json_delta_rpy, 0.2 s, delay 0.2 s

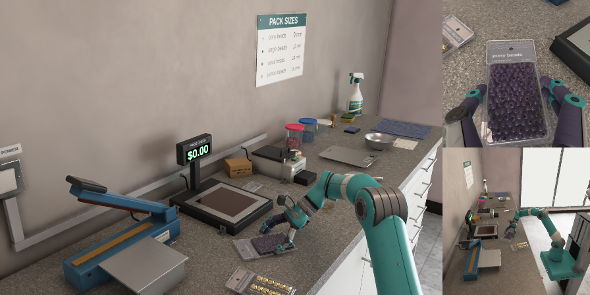R 478 -182 23, 48 56 -67, 80 -59 8, 75, tips 0 -49 122, 10 39 123, -10 42 123. Camera 17 624 645, 58 -73 -35, -78 -62 0

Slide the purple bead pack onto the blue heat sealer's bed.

{"arm": {"grip": 0.52, "thumb": {"thumb_x": 0.0, "thumb_y": 6.0, "thumb_z": 0.1}, "index": {"index_x": 0.0, "index_y": -3.8, "index_z": 0.0}, "middle": {"middle_x": 0.0, "middle_y": -3.8, "middle_z": 0.0}}}
